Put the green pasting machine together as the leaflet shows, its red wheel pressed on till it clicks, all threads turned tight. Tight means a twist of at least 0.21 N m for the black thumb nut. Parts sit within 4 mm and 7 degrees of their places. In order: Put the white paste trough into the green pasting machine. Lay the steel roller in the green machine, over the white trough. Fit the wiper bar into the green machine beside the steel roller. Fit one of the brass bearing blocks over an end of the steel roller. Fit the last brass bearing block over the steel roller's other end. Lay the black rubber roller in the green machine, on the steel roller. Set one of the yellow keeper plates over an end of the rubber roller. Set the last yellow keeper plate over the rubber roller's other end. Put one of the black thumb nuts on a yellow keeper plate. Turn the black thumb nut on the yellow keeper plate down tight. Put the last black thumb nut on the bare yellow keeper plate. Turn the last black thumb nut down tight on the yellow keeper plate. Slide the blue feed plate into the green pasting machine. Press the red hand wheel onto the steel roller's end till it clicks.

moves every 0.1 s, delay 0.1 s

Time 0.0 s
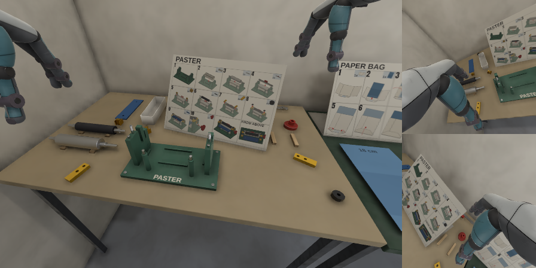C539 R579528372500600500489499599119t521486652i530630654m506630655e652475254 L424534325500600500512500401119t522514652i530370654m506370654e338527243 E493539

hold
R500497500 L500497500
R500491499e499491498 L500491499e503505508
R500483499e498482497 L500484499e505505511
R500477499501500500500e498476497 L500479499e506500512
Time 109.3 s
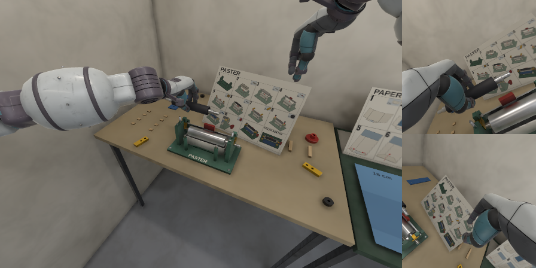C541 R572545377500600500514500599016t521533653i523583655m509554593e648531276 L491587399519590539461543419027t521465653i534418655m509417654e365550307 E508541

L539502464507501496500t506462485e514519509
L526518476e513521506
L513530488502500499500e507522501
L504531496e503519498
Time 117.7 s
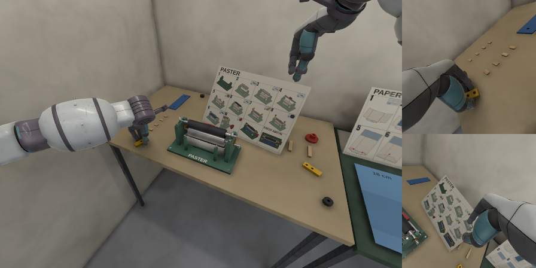C541 R572545377500600500514500599016t521533653i523583655m509554593e648531276 L430632395500600501576501434023t522465654i533424655m509420654e364565302 E508541

Lt500497499i500502499m499500500
L499501500t501488497i499506498m500503499
L499492500t501478494i499511497m499507497
L499480500t502471491i498514495m499511495
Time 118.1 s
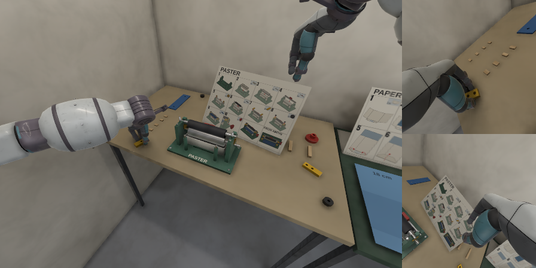C541 R572545377500600500514500599016t521533653i523583655m509554593e648531276 L430632395500600501576501434021t522465653i534425655m509422654e364565302 E508541

L500468500t503473491
L501459500i497514495m500512495e498483503
L502448500e498478504
L505442499499504500500e498479503
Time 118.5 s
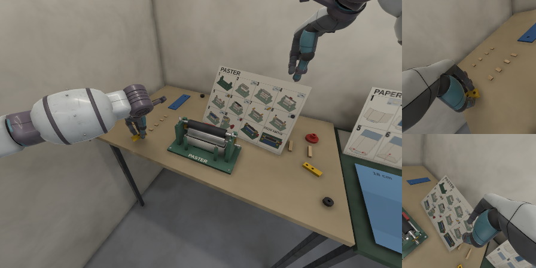C541 R572545377500600500514500599016t521533653i523583655m509554593e648531276 L430620395499600501576501435018t521463653i534426655m509422654e363561302 E508541

L517446496499514500500e498480502
L530457492499525501500e495482499
L539472489499534501500e496488498
L545485488499538500500e495494496
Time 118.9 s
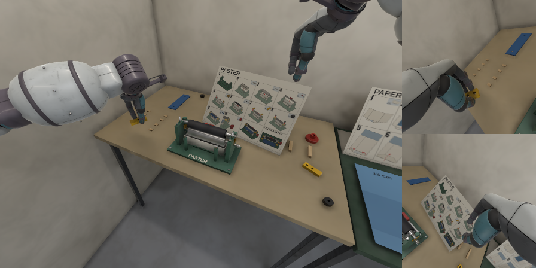C541 R572545377500600500514500599016t521533653i523583655m509554593e648531276 L437598393499600501561501421018t521463653i534426655m510422654e362552303 E508541

L547493487499539499500e495496496
L547496487499540499500
L547497487499540499500
L548497487499540498500
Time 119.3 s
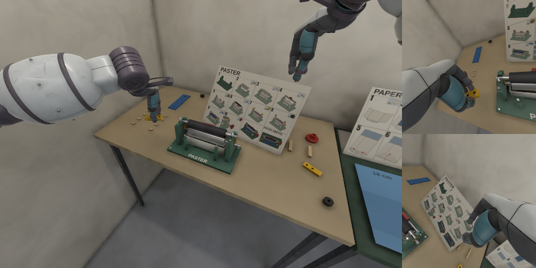C541 R572545377500600500514500599016t521533653i523583655m509554593e648531276 L456593387498600500509500400018t521463653i534426655m510422654e361550303 E508541

R500500500 L548497487499540498500e506501506
L547497487499540498500e509500509
L547497487499540498500e515501514
L548497487499540498500e519504517
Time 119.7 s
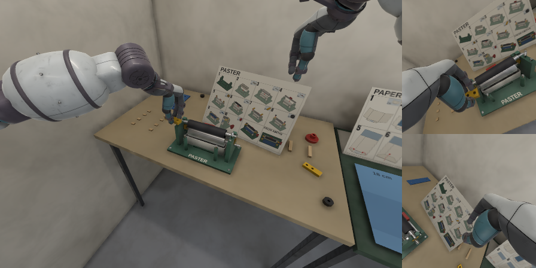C541 R572545377500600500514500599016t521533653i523583655m509554593e648531276 L477591382498600500452499413018t521463653i534426655m510422654e364550306 E508541

L548497488500539498500e526505521
L548497488500539498500e530506523
L548498488499540499500
L548497488499540499500
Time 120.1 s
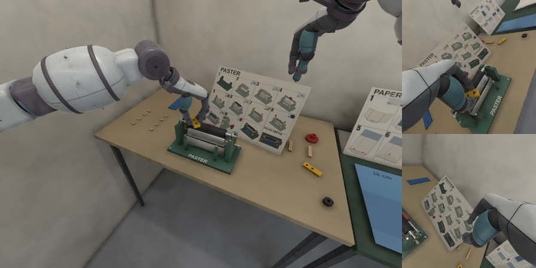C541 R572545377500600500514500599016t521533653i523583655m509554593e648531276 L497590376499600500411499454018t521463653i534426655m510422654e375552314 E508541

L548497487499540499500
L548498487499539499500
L545500488499536499500e557505526
L539502490499531500500e552503521
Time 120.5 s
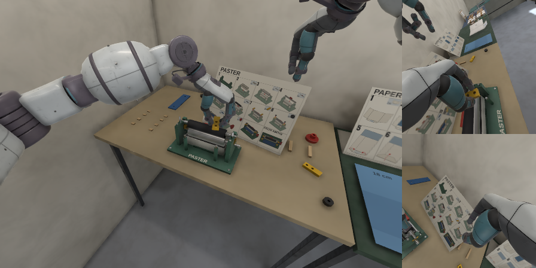C541 R572545377500600500514500599016t521533653i523583655m509554593e648531276 L517588371500600500401500511018t521463653i534426655m510422654e396556326 E508541

L525508493500521500500e535505512
L512513496500511500500e518507505
L503509499t504474492
L500504500
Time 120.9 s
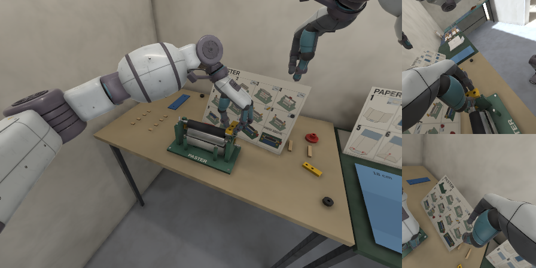C541 R572545377500600500514500599016t521533653i523583655m509554593e647531276 L528591368500600499410500543018t521463653i534426655m510422654e411558332 E508541

L500500500
hold
hold
hold
